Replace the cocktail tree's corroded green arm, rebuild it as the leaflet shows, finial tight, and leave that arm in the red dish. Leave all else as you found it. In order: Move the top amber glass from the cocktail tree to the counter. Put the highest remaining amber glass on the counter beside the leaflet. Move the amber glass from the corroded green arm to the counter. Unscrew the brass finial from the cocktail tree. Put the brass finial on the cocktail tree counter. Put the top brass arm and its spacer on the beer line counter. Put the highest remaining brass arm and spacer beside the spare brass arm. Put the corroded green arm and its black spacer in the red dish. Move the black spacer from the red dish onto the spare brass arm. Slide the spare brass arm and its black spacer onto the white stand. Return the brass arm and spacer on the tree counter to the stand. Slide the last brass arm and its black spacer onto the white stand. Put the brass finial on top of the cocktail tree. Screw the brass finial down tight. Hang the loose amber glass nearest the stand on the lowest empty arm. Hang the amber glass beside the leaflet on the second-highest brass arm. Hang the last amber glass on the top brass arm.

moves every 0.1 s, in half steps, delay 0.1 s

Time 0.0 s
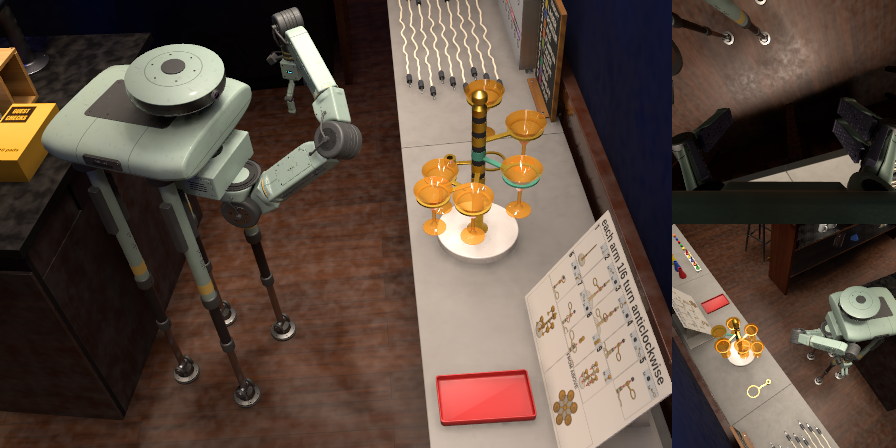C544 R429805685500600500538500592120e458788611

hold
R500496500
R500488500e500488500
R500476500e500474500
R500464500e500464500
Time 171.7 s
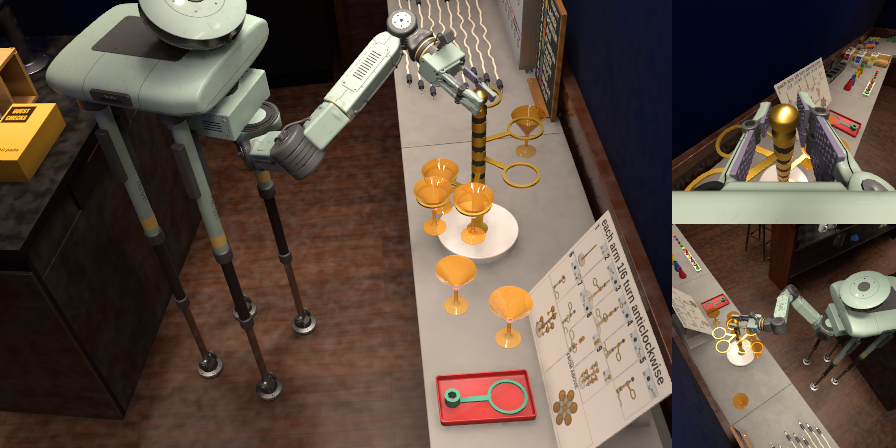C544 R540733566559531425422500438031e441750558

hold
R500498503500502500500
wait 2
R500498503500502500517
hold
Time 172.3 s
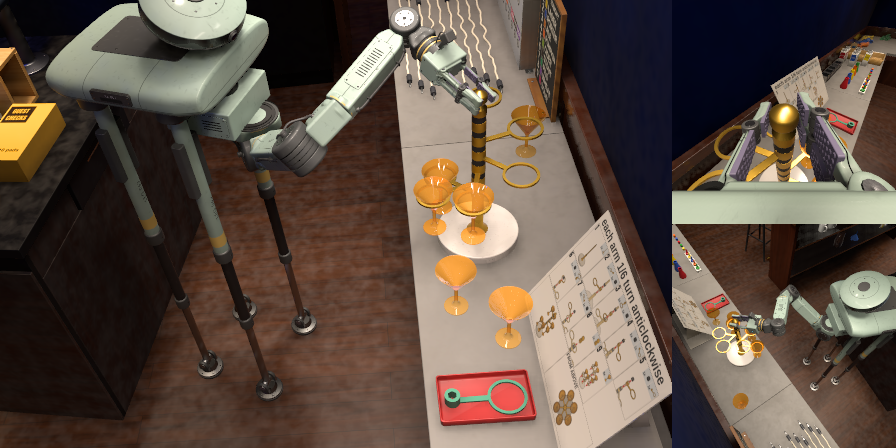C544 R540733566558531425421500439033e441749558

hold
hold
hold
hold
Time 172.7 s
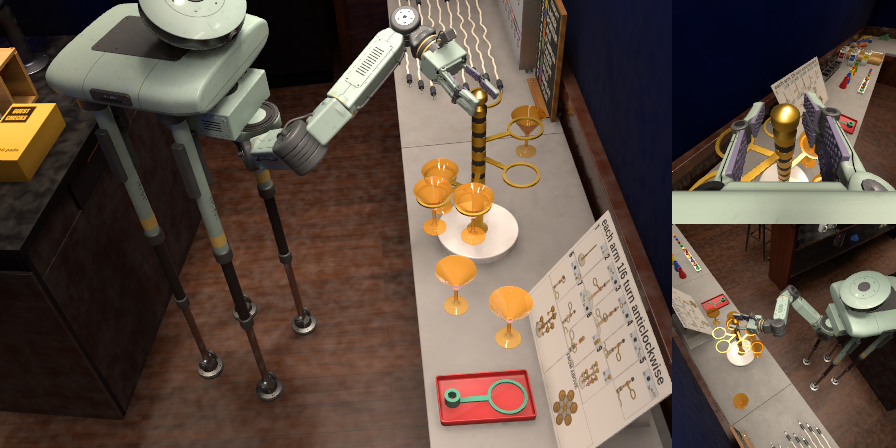C544 R540733567557531424420500440049e442749559

R500502500500494500500
R500502500500480500500
R502500499500464500500
R502500499500448500500
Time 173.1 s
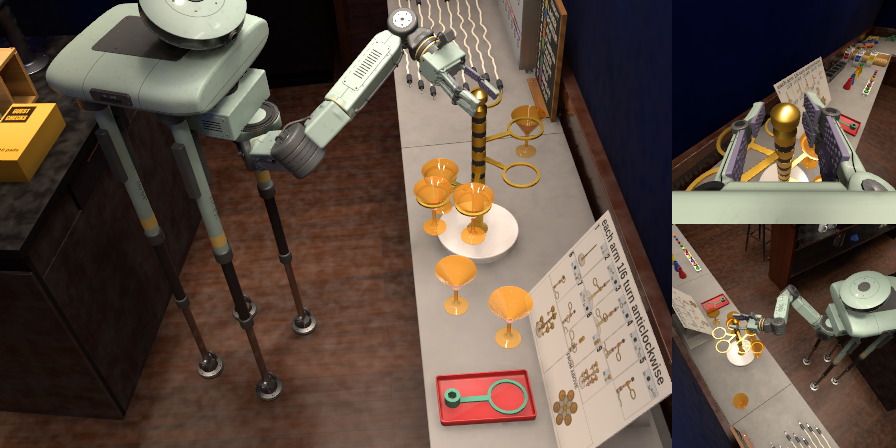C544 R540733567568531433430500429049e437753554

R501500502500438500500
R500500500500432500500
R501500502500430500500
R501500502500430500500e486590468
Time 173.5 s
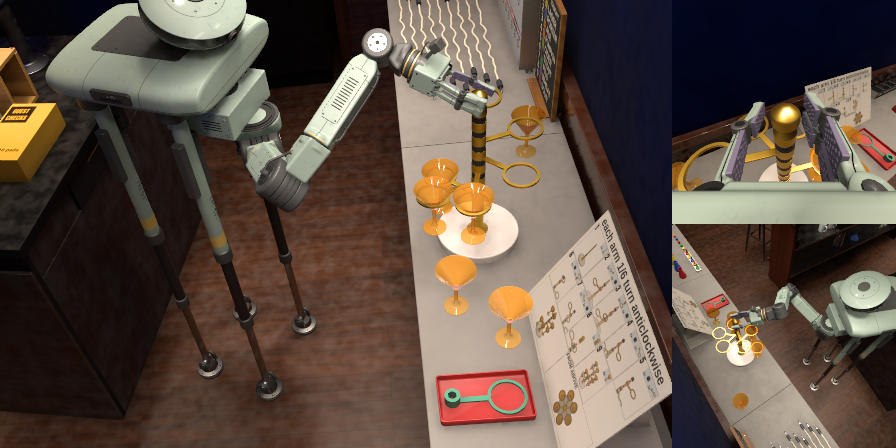C544 R540733567589532467465500406049e427770542

R500500503500430500500
R500500500502430499500
R501500502502430499500e541558502
R501500502500428500500
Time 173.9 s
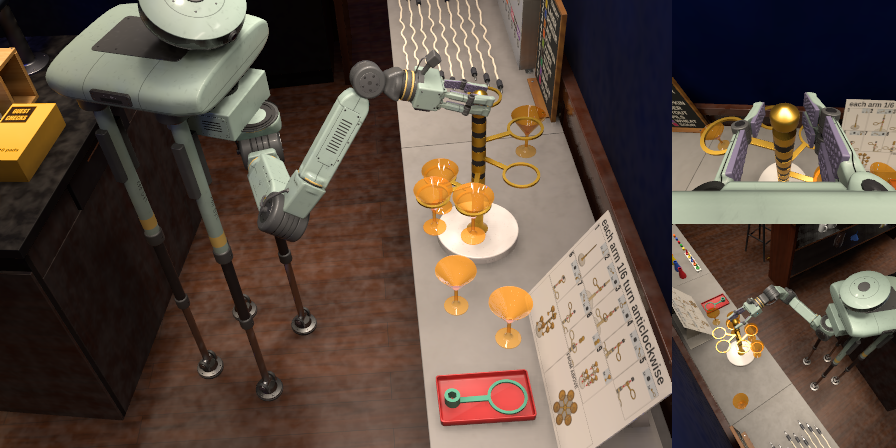C544 R540733567593531517517500402049e431786540

R501502502500434500500
R500500503499438498500
R500500503499446498500
R500500503500462500500
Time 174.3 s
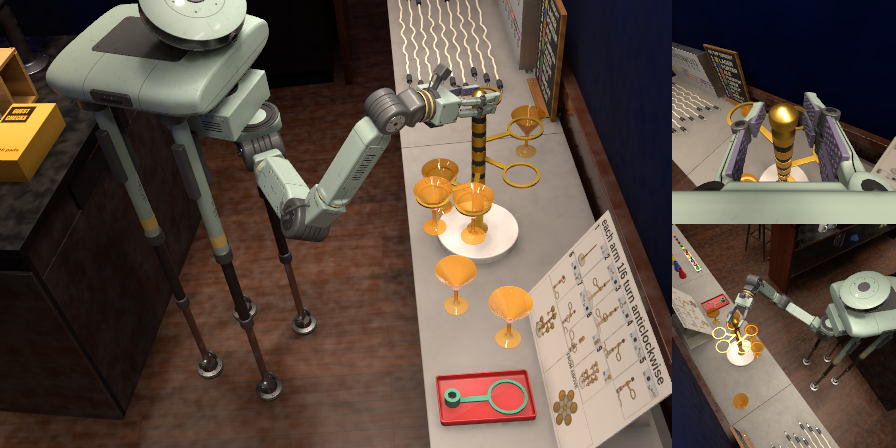C544 R540733567575531559562500421049e444786545

R500500503500478500500
hold
hold
R500500500500502500460
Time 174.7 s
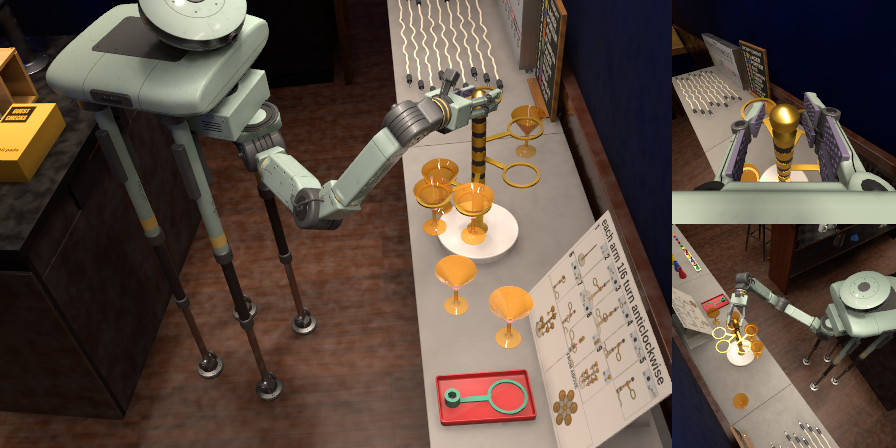C544 R540733568565531569573500431049e447784547

R500500500500500500460
R500500500498500501460
R500500500500500500460
R500500500500500500462
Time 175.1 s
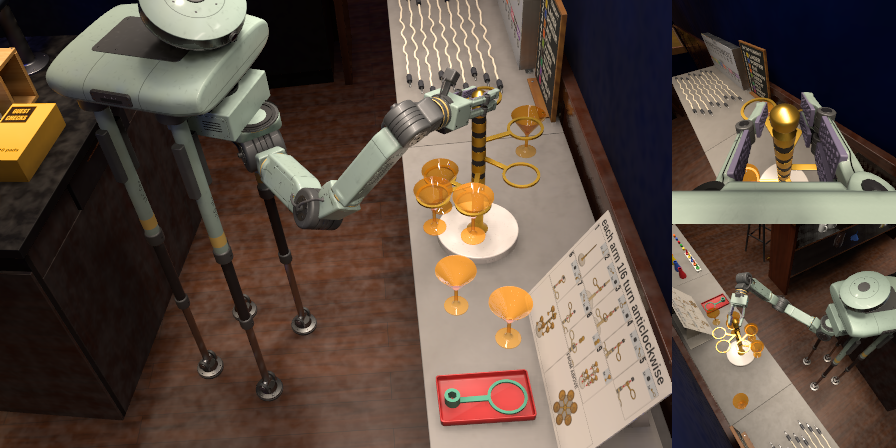C544 R540733568566531569572500431032e447784547

hold
hold
hold
R500500500500502500500
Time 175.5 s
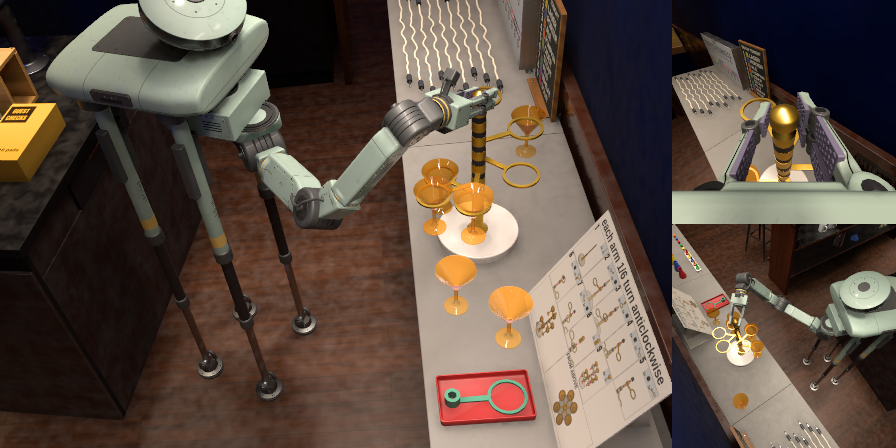C544 R540733568565531569573500431032e447784547

R500500500500510500500
R500500500500524500500
R500500497498538501500
R500500497498550501500e450518475
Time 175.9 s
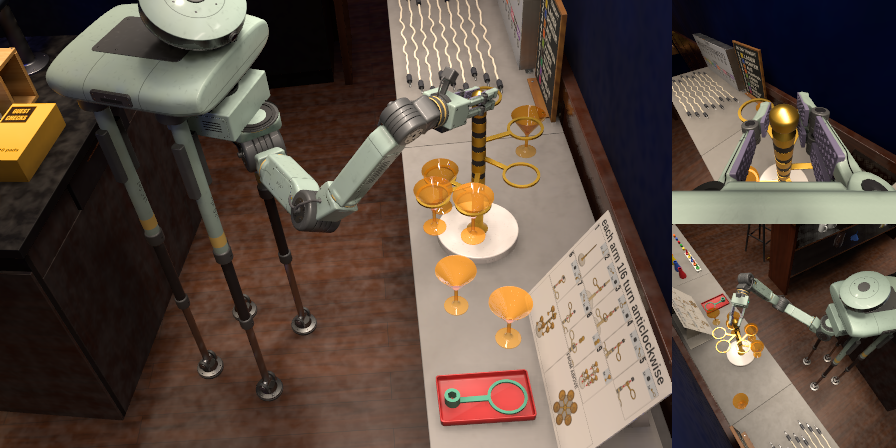C544 R540733568575532558561500421031e442787544

R500500497499554498500
R499500498499556498500
R498500497500558500500
R496500498501556502500
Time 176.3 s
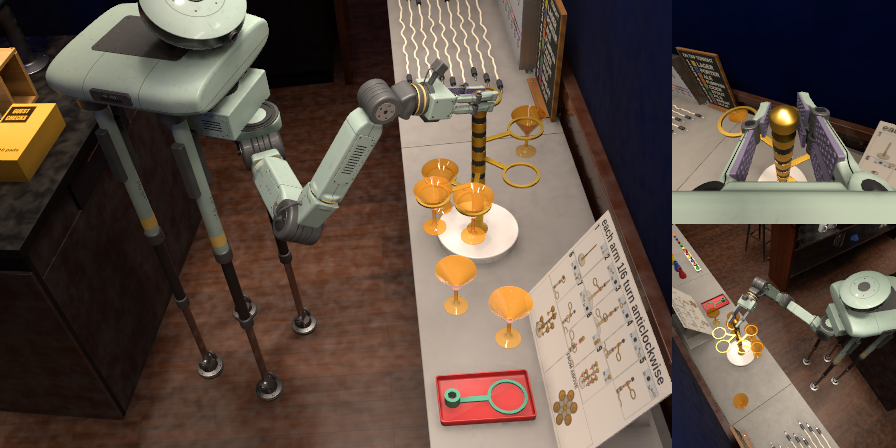C544 R541733567592531522524499403032e431785540

R496500498500556500500e468450501
R496500498500558500500
R497500500500560500500
R497500500501560502500
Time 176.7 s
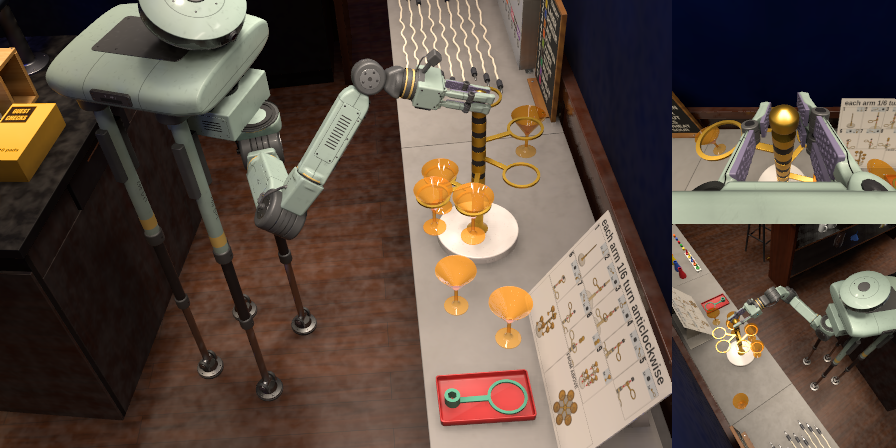C544 R541733567594531488487499401032e425773541

R497500500501558502500
R497500500500558500500e543438538
R497500500500558500500e563454543
R498500501502554499500
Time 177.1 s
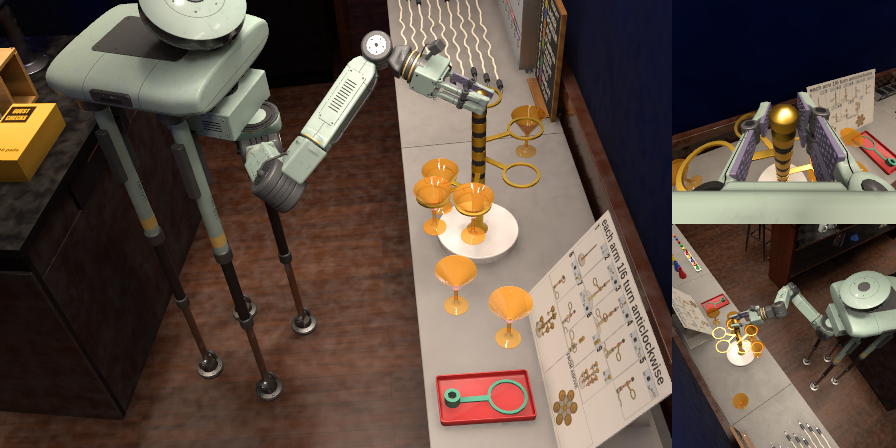C544 R540733566578531445443499418032e434760549

R497498502502542499500
R497498502502530499500
R500498503500522500500
R500498503500518500500
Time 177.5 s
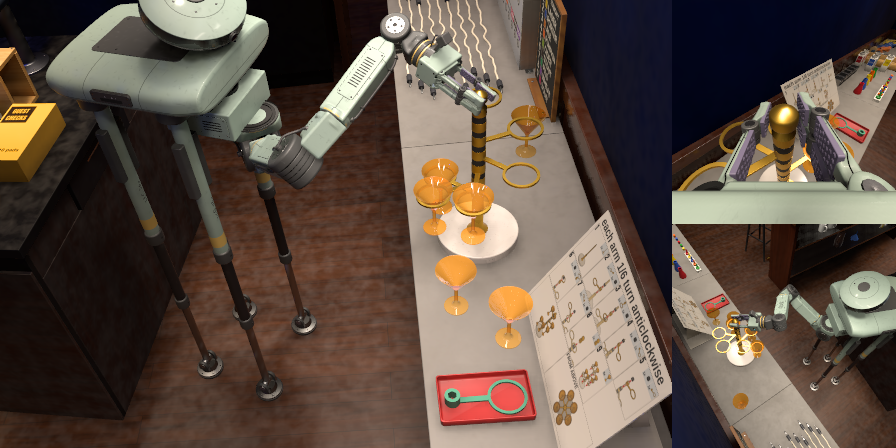C544 R540733566564531430426500432032e440753556

R500498503500516500500
R498498504500512500500
R498498504500508500500
hold
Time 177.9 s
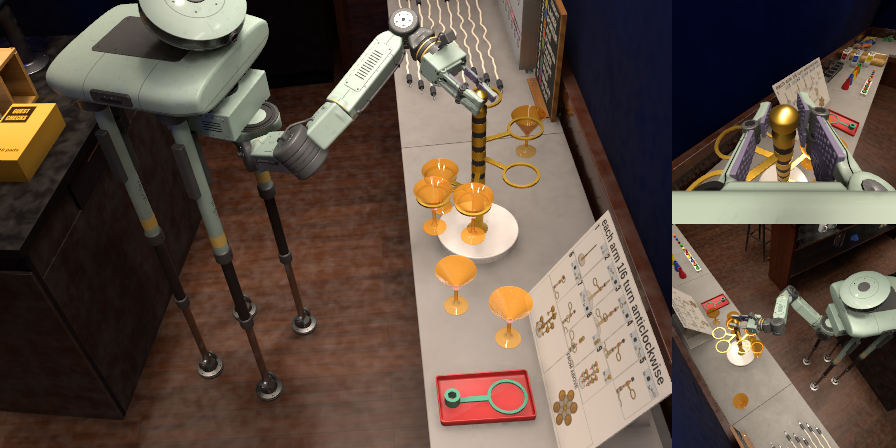C544 R540733566558531425421500439031e442751558

hold
R498498504501502502540
R498498504501502502540
R498498504500502500540
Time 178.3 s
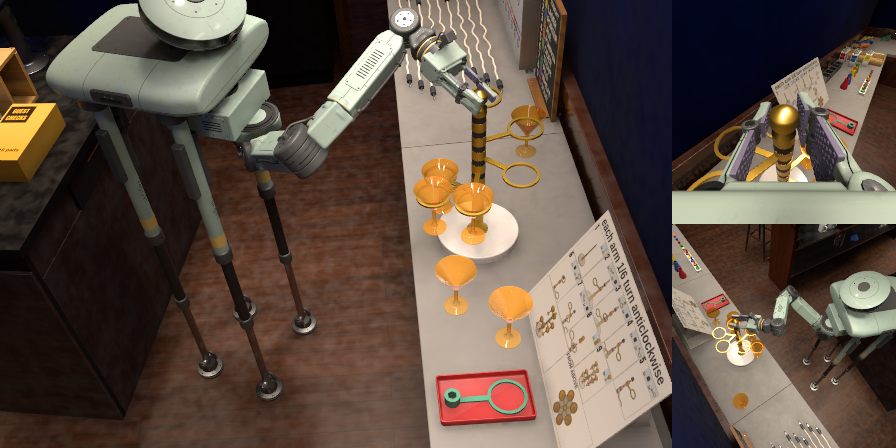C544 R540733566558531425421500439033e442750558

R500500500500502500540
R502500499500502500540
R500500500500502500540
R498500501500500500540
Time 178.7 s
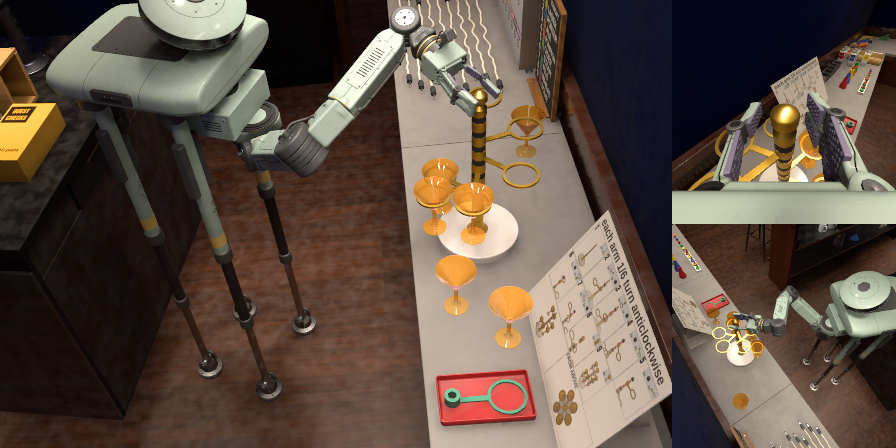C544 R540733567557531424420500440069e442750559

R500500500500500500534
hold
hold
hold
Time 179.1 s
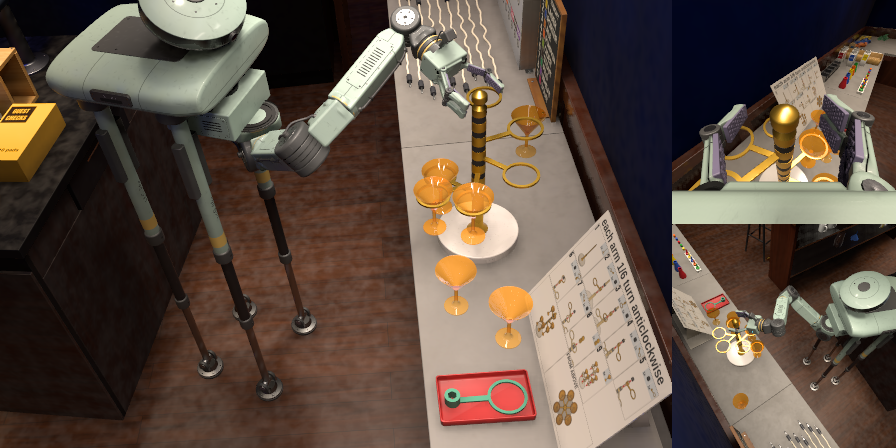C544 R540733567557531424420500440103e442750559

hold
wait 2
R496492505
R489478513
R475470520500498500500
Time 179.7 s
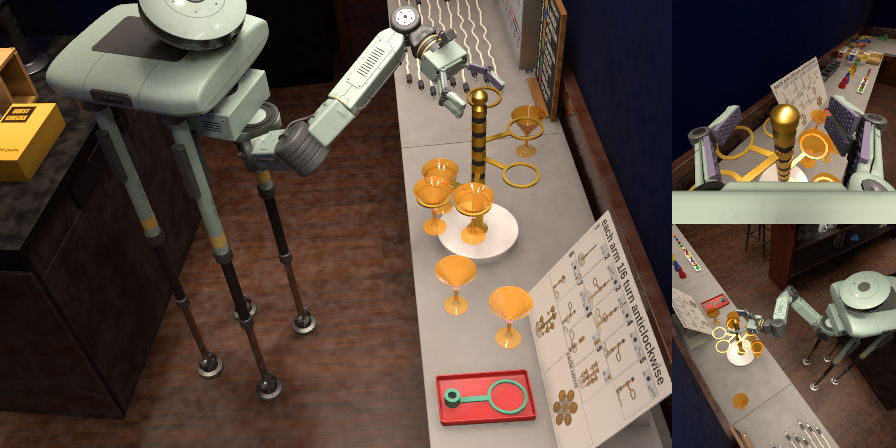C544 R539732567557531424420500440103e442749560

R459470525501494502500
R445494510502492503500
R441536484502488503500
R442568468504484505500e441566432
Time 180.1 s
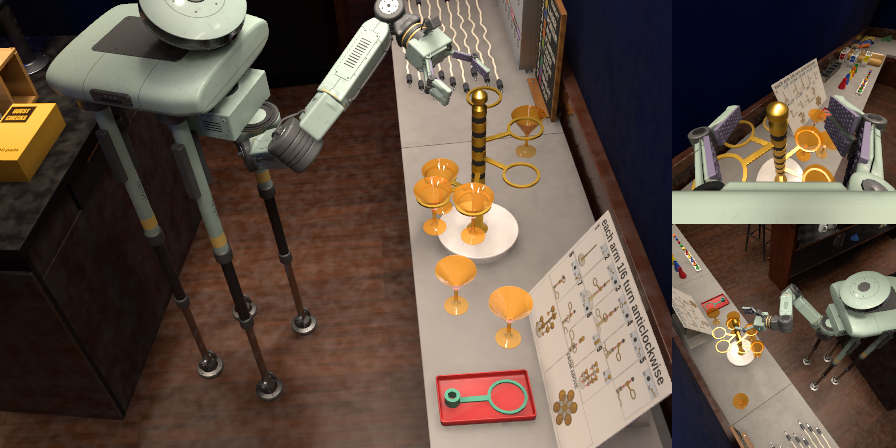C544 R528730570561533428424499435103e435750555

R440580462504484505500e436578433
R441578464504484505500e428576441
R441576464505484506500e404560454
R442578461505484506500e398564463
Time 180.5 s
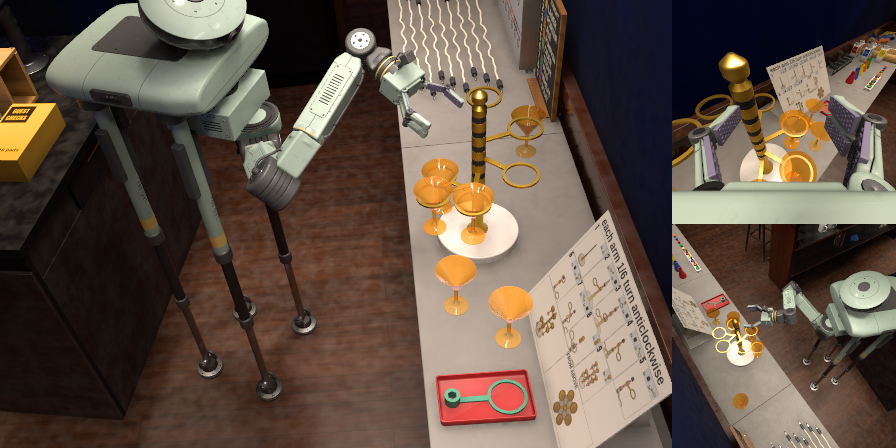C544 R517745563568536436432499426103e417766542

R448578459505484506500
R456578453505482506500
R464578444504480505500
R480574438504480505500
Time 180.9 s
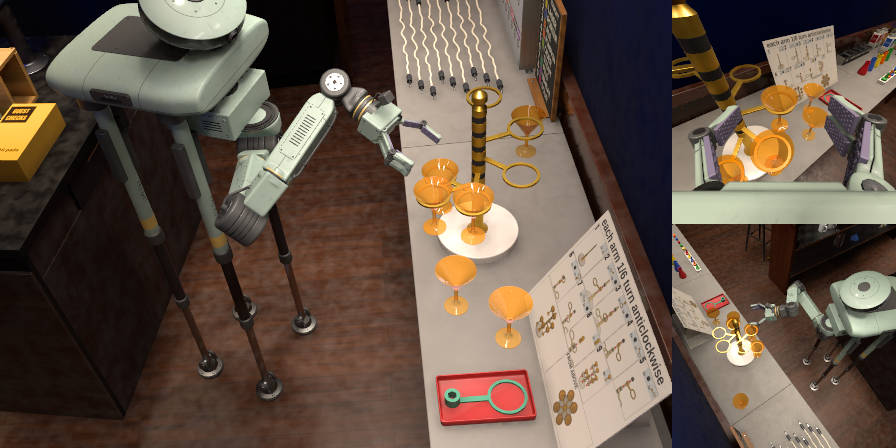C544 R506762553575540447443498418103e398788536

R495572432503480508500
R509568427503480508500
R519562421505482506500
R531554420504482505500
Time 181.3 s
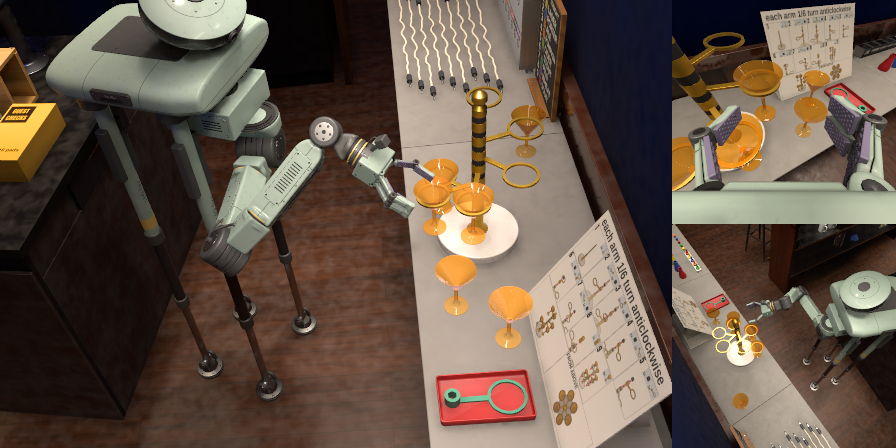C544 R505778537580545460456498410103e389807537

R541548423504482505500
R543544424504484505500
R544540428502486503500
R536532441502490503500
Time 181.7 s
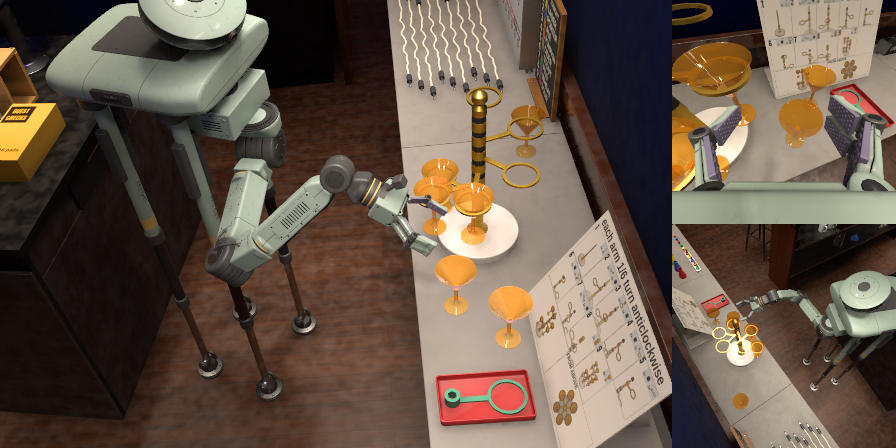C544 R514788520583549473469499405103e393814537

R525522460501492502500
R515510479
R506504491
hold
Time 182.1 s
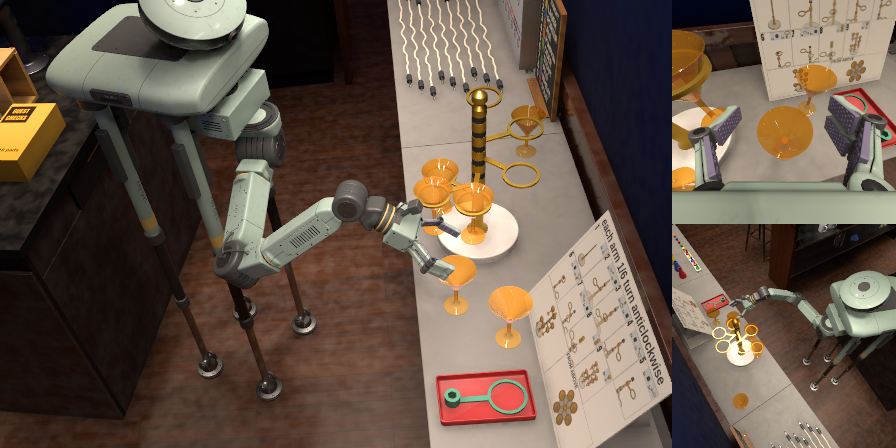C544 R519793513584550477474500403103e395815537

hold
hold
R504516499
R506534498
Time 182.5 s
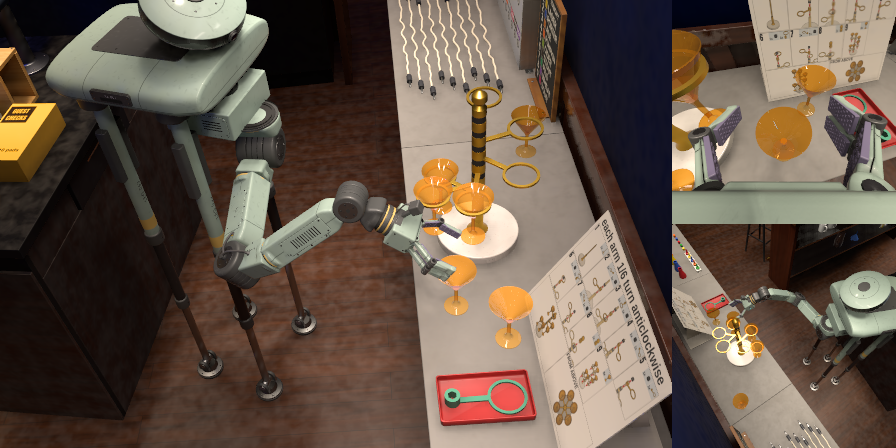C544 R519795512584550477473500404103e395816537

R508546497501498502500
R509550499
R508544497
R506536498
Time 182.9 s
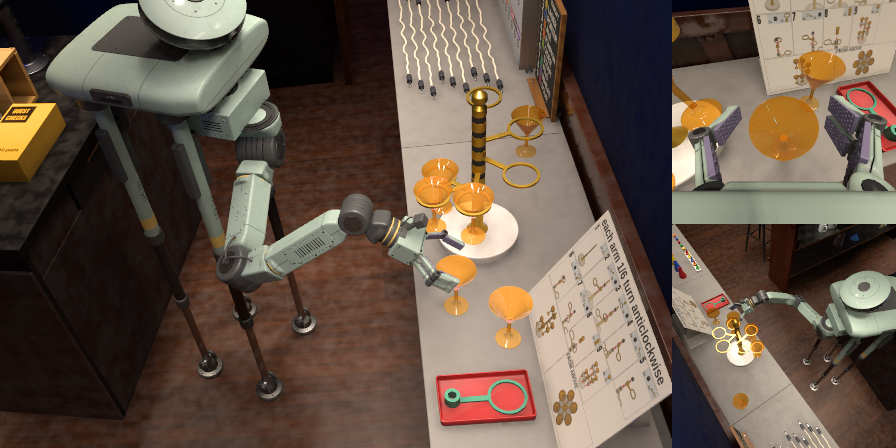C544 R521804512583551478474500403103e395822539

R503520500
hold
R500500500
hold
hold
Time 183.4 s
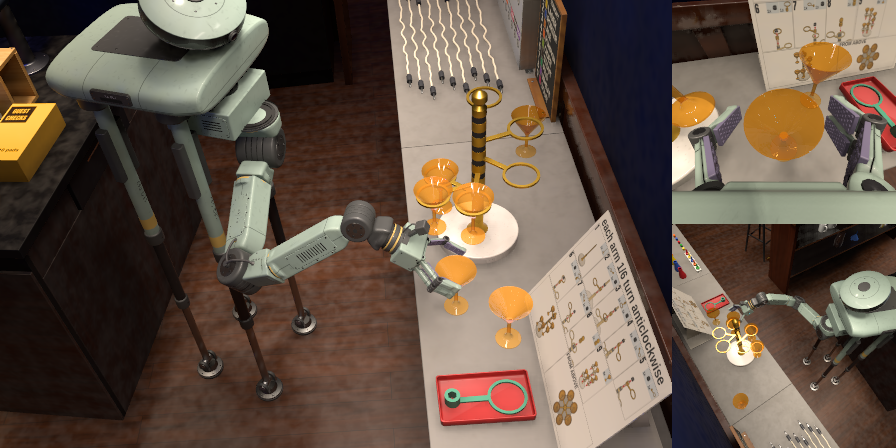C544 R521807512583551478474500403103e395824539

hold
R500500500500500500482
hold
hold
hold
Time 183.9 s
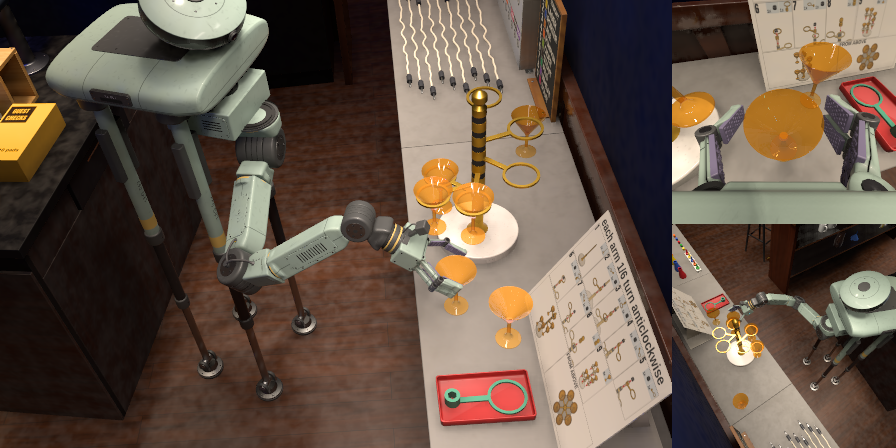C544 R521807512583551478474500403089e395824539

hold
hold
R500494500
R500484500
R500474500
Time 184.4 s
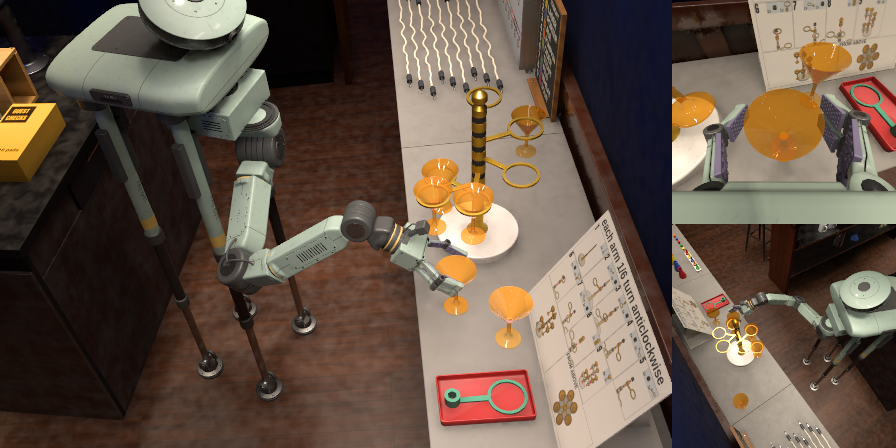C544 R521806512583551478474500403087e395823539

R500468500
R500466500
R500472500
R500484500
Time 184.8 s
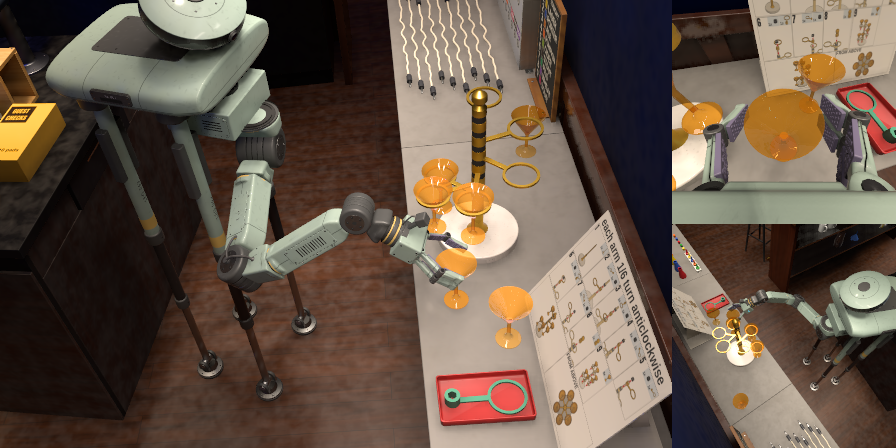C544 R521799512583551478474500403087e396818538

hold
R500498500
hold
hold
R504478499
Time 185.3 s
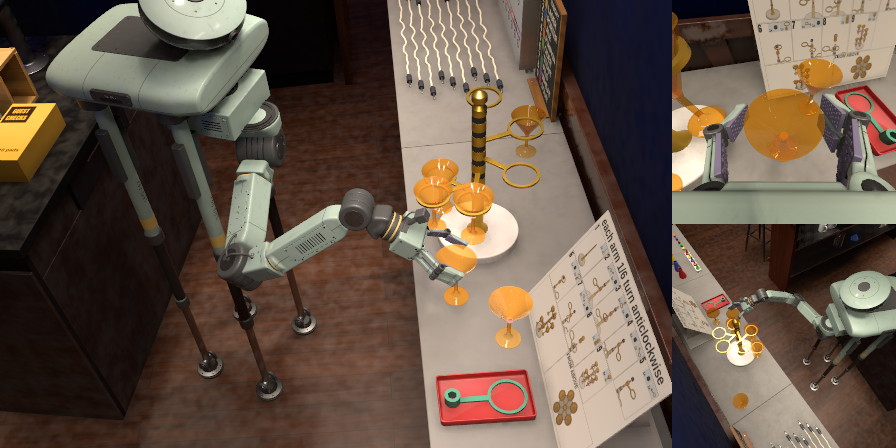C544 R521798512583551478474500403087e396818538

R509456499500498500500
R514428499500496500500
R519410496500494500500
R522398496500494500500
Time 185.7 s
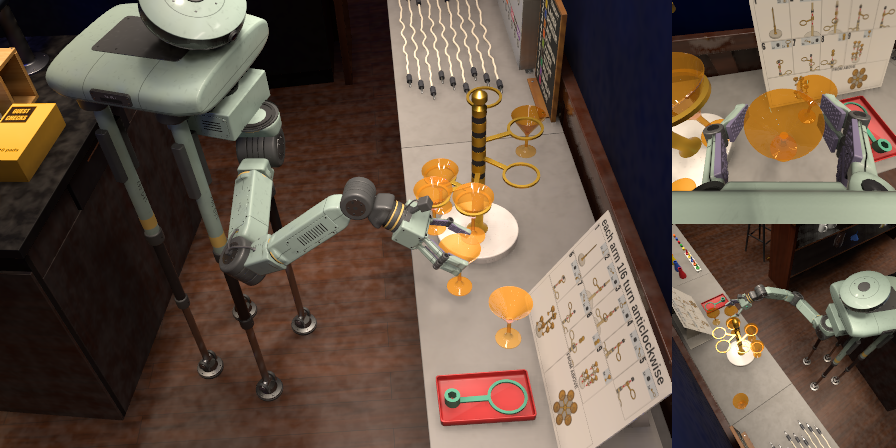C544 R525781511584551481478500402087e402807535

R524394495499494498500
R524392495499494498500
R523392498499494498500
R528394504500494500500
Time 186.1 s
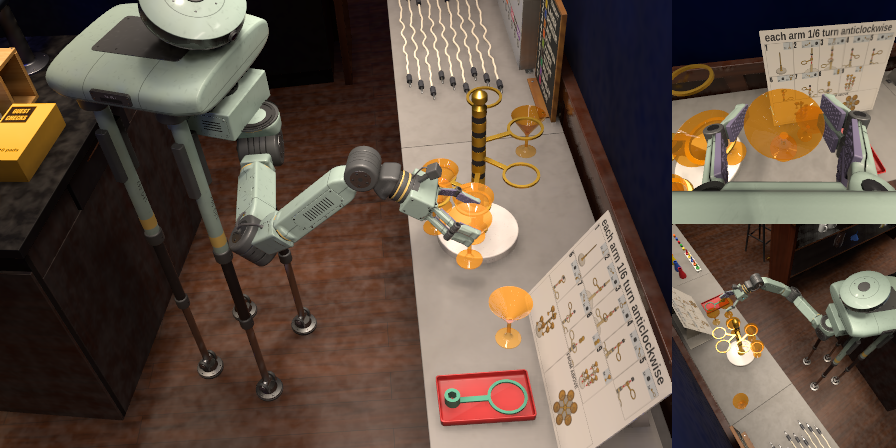C544 R530760510585551485482500402087e412789536

R534400512500494500500
R541410529499494498500
R550418548499494498500
R556444566499494498500
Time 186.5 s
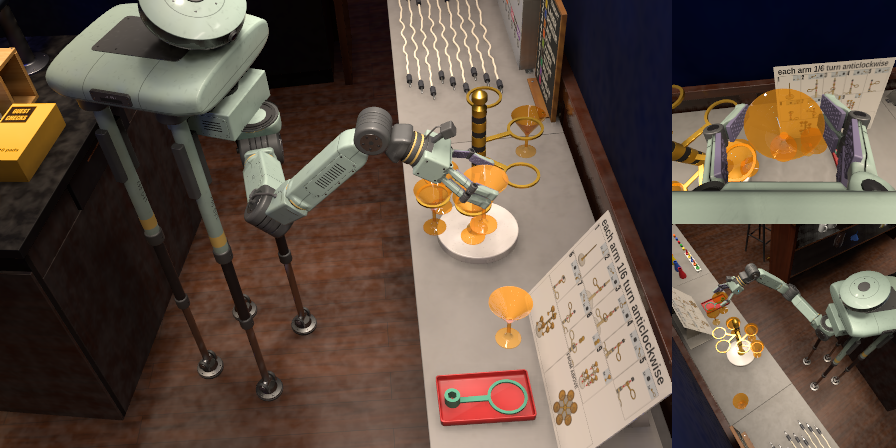C544 R539740517585551490488500401087e425773541

R562464578499492498500
R562484586499494498500e550486521
R560494590500494500500
R556502588500494500500
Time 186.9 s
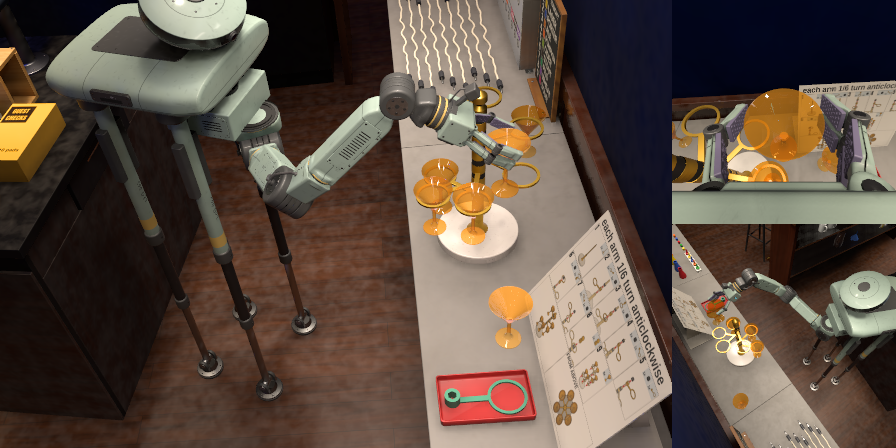C544 R554735538586551494494500400087e436768546

R549506578499494498500
R533516552
R518522529500498500500
R505516511
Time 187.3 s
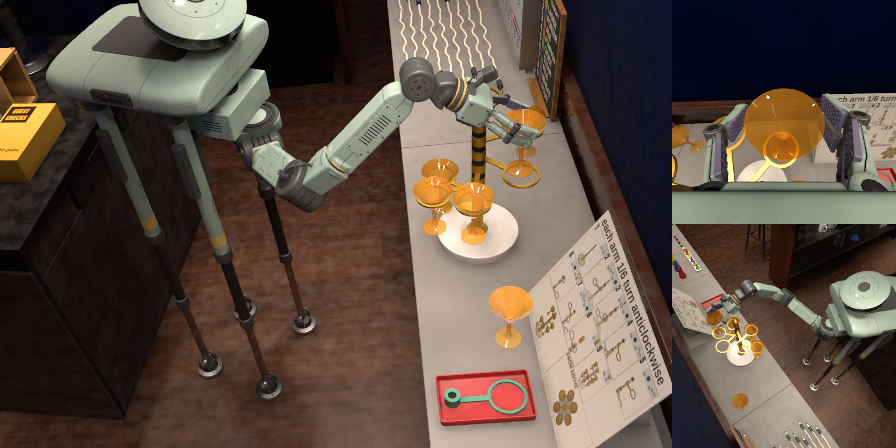C544 R560738548586550496496499400087e441768548

hold
hold
hold
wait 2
R502516499
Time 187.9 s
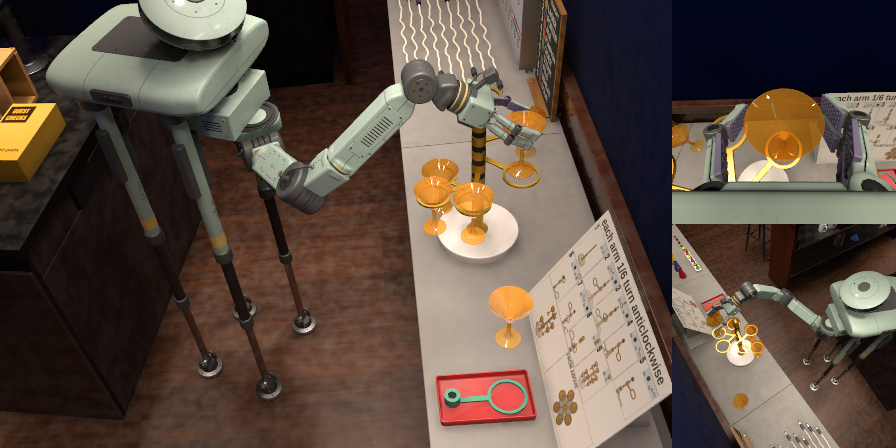C544 R560739548586550496496500400087e441769548

R503536500
R503554500
R500564500
R500576500
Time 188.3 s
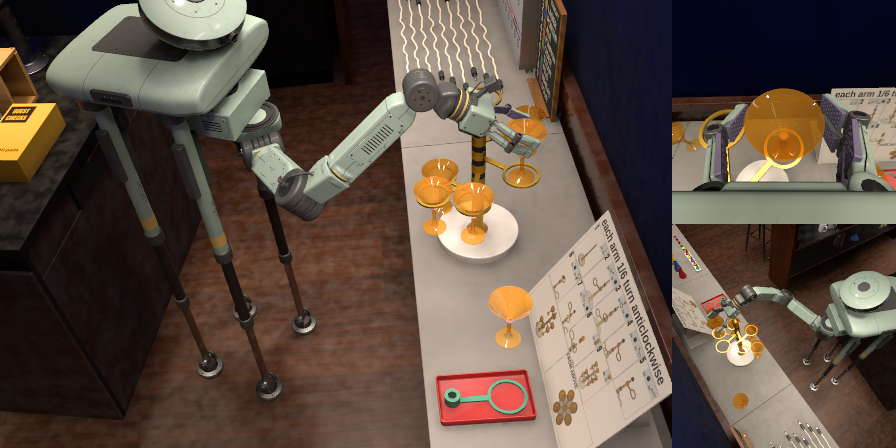C544 R561748548586550496496499400087e438776544

R499580498
R500574500e489554485
R500554500
R500540500
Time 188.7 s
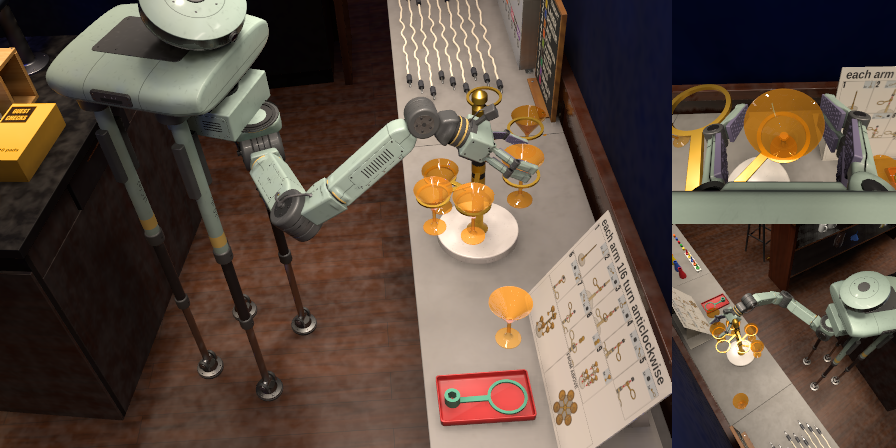C544 R561764548586550496496500400087e435787541

R500526500
R500512500
hold
hold
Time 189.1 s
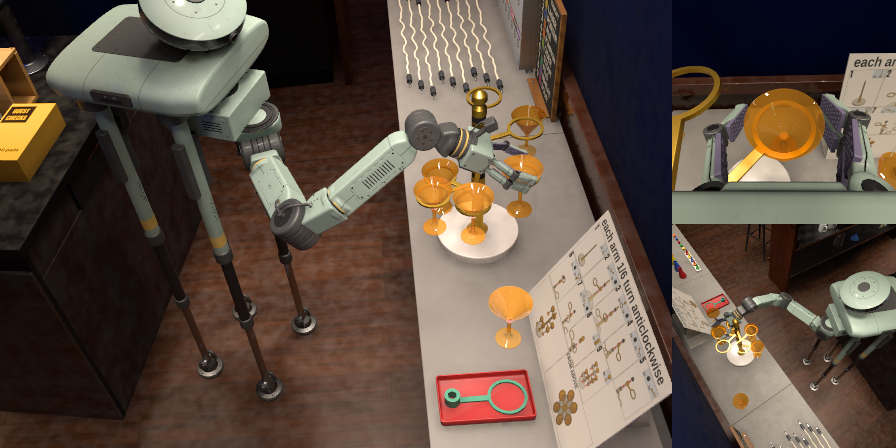C544 R561769548586550496496500400087e434789540

R500500500500500500516
hold
hold
hold
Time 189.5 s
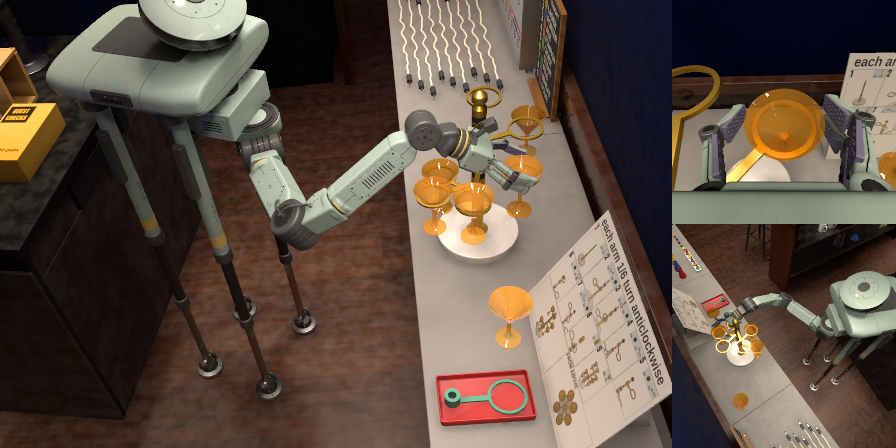C544 R561769548586550496496500400100e434789540

hold
hold
R500498500
R496482501
R492464499
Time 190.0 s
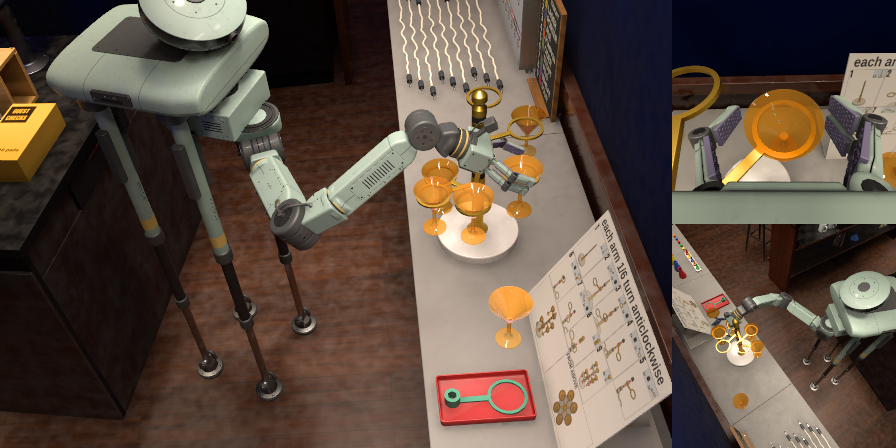C544 R561767548586550496496500400103e434788540

R486446488501500502500
R482442471501502502500
R478470442501506504500
R478506415500508507500
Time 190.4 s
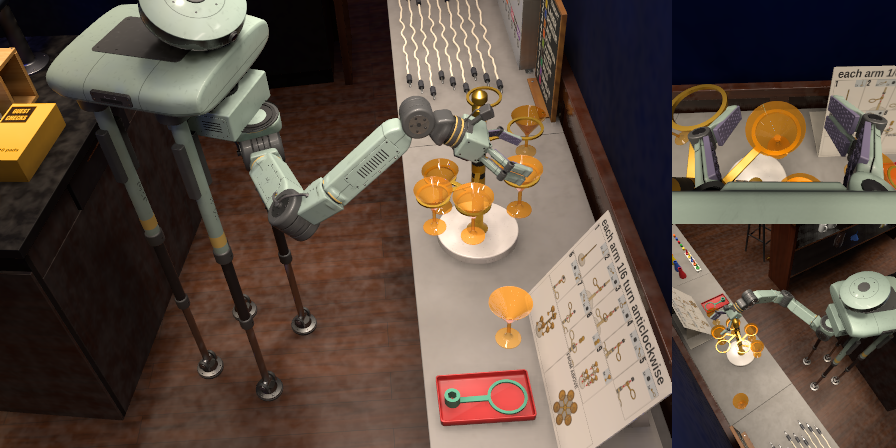C544 R557757541585552495494500400103e433781541

R477526400500508507500
R477530400502510506500
R479536407502510506500
R480546408500510507500
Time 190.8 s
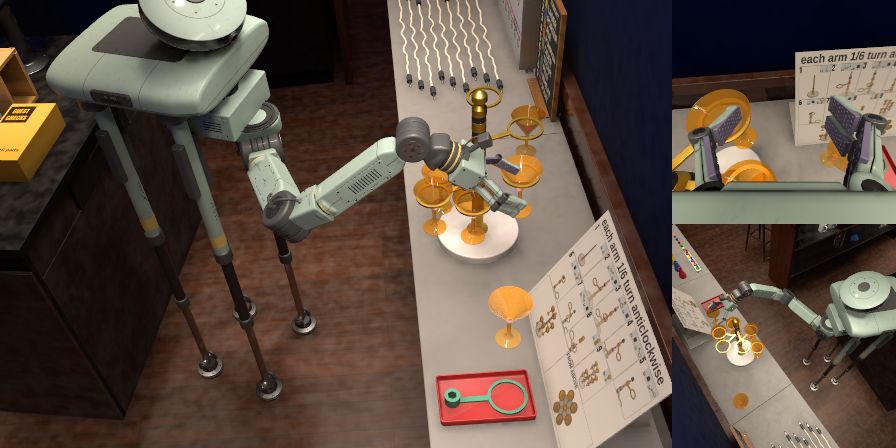C544 R552764520582556490487501401103e430783540

R481554413500510507500
R481558420500510507500
R482566424500510507500
R483572429501510504500
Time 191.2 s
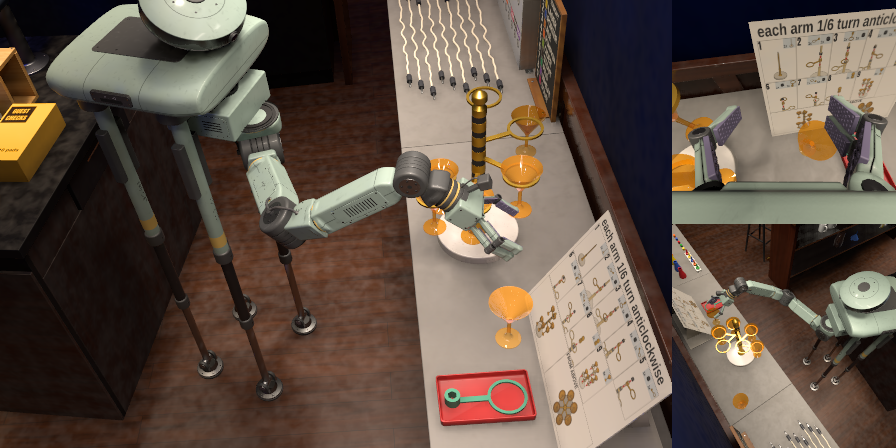C544 R548777502578561485481500402103e428787539

R484570435501508504500
R486564443500508507500
R491546460
R493532473500504503500
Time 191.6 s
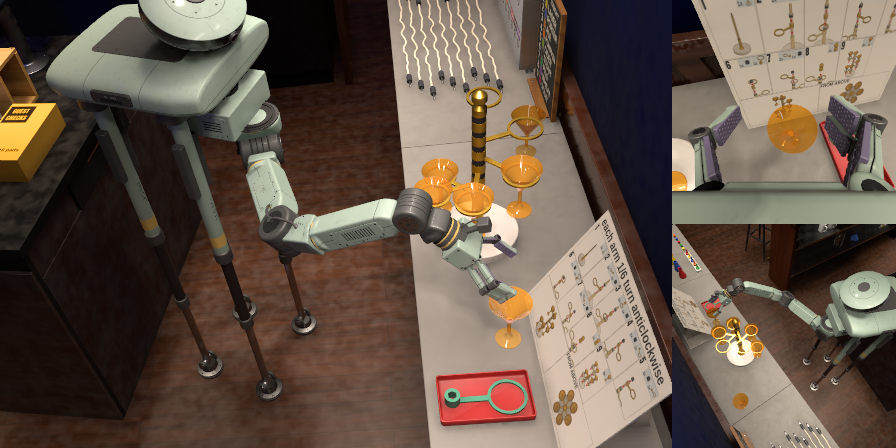C544 R544791489575564481475500403103e427792538

R497514485
hold
hold
hold
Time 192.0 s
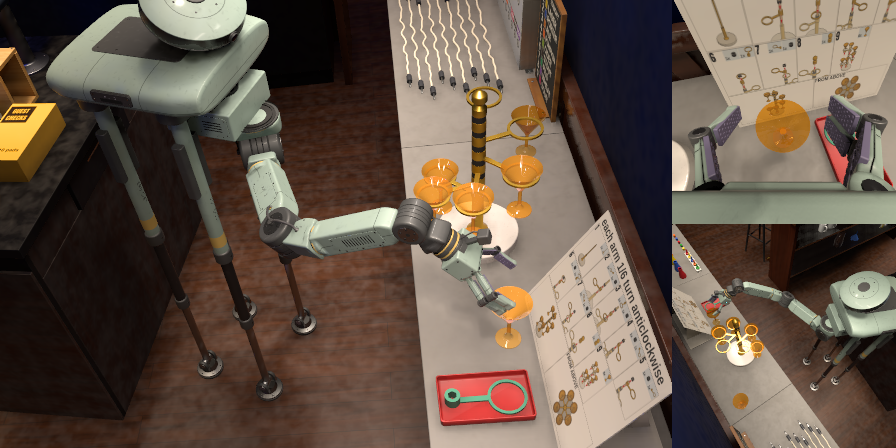C544 R544792487574564480474500403103e427793538

R503518500
R507536500
R509550499
R509554499
